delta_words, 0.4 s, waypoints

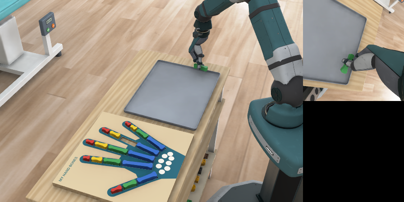R 226 953 1406, 42 80 -43, -56 60 57, 0, tips 47 46 119, 20 46 120, 5 41 64. Base. Camera 1001, 0 64 77, 100 0 0

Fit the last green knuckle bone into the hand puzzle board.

R left 10 up 12 near 14t498502500i500499500m500499500 B500500500
